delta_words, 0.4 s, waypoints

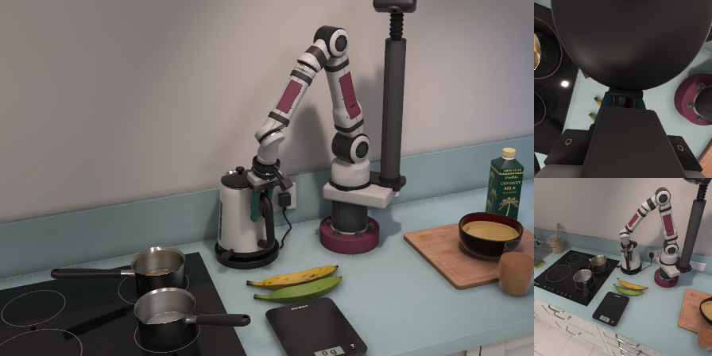R -47 745 1472, -14 97 21, 84 1 55, 24. Camera 896, -1 40 92, 100 4 0

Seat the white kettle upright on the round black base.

R right 1 down 13 away 1 tipaway 2 tipleft 1 close 24
